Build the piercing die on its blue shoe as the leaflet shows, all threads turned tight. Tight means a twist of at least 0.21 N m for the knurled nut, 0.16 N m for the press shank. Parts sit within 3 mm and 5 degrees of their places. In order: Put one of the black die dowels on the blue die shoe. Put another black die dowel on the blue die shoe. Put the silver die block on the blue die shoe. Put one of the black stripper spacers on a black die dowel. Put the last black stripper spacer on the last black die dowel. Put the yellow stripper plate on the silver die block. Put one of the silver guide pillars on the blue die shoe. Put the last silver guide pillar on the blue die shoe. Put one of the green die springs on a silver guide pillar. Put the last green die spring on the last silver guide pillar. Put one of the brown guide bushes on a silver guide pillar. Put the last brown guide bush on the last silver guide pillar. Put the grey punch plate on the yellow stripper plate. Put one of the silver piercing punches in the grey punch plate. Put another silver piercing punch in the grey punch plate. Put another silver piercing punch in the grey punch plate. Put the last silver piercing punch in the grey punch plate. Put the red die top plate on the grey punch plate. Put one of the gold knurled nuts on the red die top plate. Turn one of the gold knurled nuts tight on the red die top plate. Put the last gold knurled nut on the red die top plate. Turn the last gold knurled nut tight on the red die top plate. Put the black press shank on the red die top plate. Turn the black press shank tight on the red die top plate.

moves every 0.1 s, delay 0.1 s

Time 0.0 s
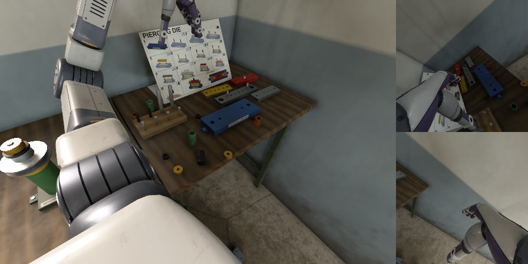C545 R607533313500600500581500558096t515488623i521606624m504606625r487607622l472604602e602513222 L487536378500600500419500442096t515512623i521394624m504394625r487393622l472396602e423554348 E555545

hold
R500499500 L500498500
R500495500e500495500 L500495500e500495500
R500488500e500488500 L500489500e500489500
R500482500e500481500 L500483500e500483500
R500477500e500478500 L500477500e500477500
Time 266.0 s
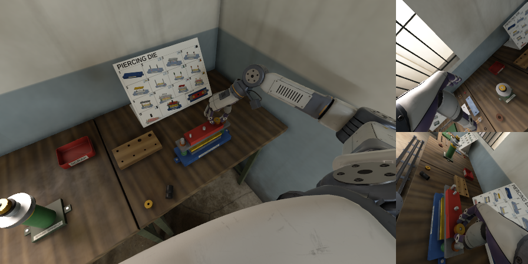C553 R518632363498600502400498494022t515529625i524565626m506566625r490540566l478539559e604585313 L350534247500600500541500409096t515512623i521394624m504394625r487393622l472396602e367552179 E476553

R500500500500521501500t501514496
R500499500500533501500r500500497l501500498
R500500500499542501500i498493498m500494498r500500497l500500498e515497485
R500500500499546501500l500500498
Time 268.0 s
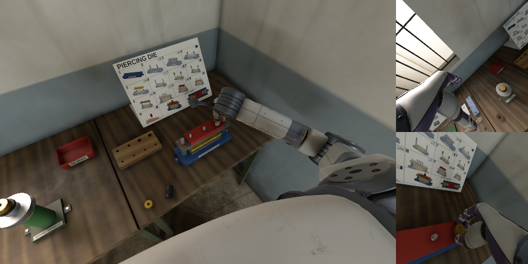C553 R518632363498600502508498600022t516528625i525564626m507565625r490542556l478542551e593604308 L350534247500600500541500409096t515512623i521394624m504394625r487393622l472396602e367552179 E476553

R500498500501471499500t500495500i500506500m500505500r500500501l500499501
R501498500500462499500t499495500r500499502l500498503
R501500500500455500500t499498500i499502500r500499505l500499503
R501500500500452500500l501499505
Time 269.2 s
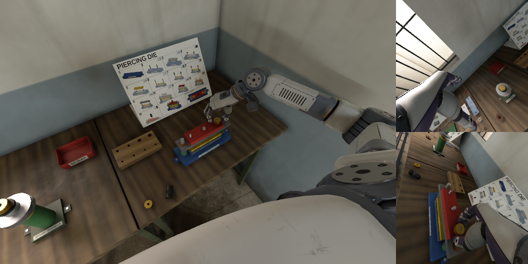C553 R518631363498600502400498502032t515523625i524570626m507570625r490540566l478540559e606584312 L350534247500600500541500409096t515512623i521394624m504394625r487393622l472396602e367552179 E476553

R500501499500492500500l501499501
hold
hold
R500500500500501500500t500504500i500495500m500497500
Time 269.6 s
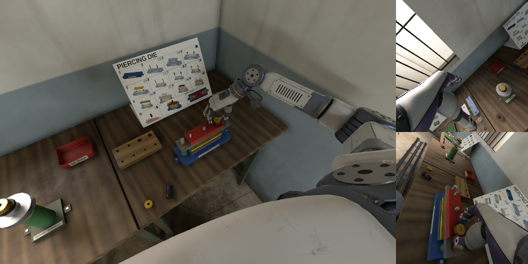C553 R518632363498600502400498490032t515523625i524570626m507570625r490540566l479539560e603585314 L350534247500600500541500409096t515512623i521394624m504394625r487393622l472396602e367552179 E476553

R500500501500502500500t500506500i500493500m500495500
Rt500506500i500493500m500495500
R500500500500502500500t500506500i500492500m500494500
R500500500500502500500t500500499i500498499m500494500
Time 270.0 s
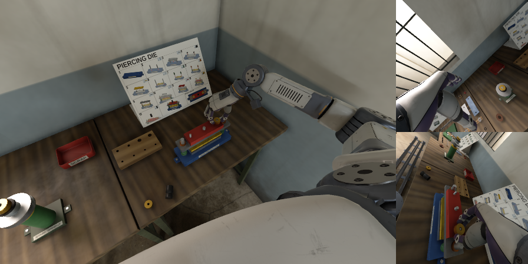C553 R518632363498600502400498492022t515528625i524565626m507566626r490540566l479539560e604585313 L350534247500600500541500409096t515512623i521394624m504394625r487393622l472396602e367552179 E476553

R500500500500504500500t501506498i499495498m500498499
R501500500500511500500t501512496i499493497m499496497r500500497l500500498
R501500500500520500500t502515496i499493498m499495497
R501500500499533500500t501512497i499494498m500496498r500500497l501500497
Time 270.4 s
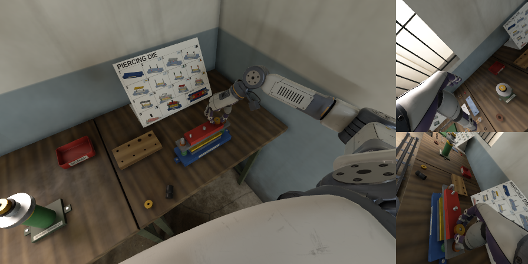C553 R518632363498600502400498502020t515529624i524563626m506565625r490540564l479539559e605585312 L350534247500600500541500409096t515512623i521394624m504394625r487393622l472396602e367552179 E476553

R501499500499542501500t502512497i499493498m500495498r500500497e514496486
R501500500499546501500t502513497i498492498m500494498l501501497
R500500500500547501500t502514496i498491497m499492497r500500497
R500500500499548501500r500500497l500500498
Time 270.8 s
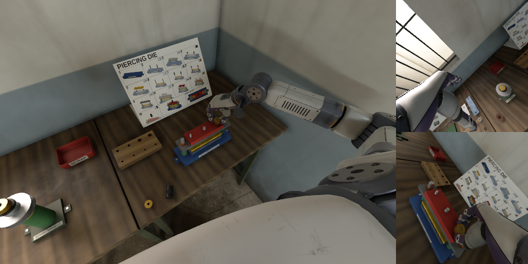C553 R518632363498600501415498553020t515530624i524563626m506565625r490540561l479540555e610583308 L350534247500600500541500409096t515512623i521394624m504394625r487393622l472396602e367552179 E476553

R500500501499550501500l500500498
R500499501499552501500r499501497l500500498
R500499501500552501500
R501499501500547500500l500501498
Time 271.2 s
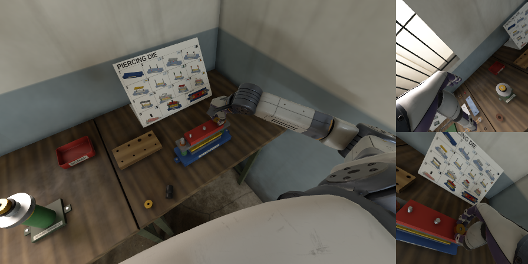C553 R518632363498600501466498594019t515530624i524563626m506565625r490541558l479540553e606592306 L350534247500600500541500409096t515512623i521394624m504394625r487393622l472396602e367552179 E476553

R501499501500539500500
R501499500500525500500m500494498r500501499l500501499
R501499500500512500500t501510498i499494499m500496499l500501499
Rr500502499
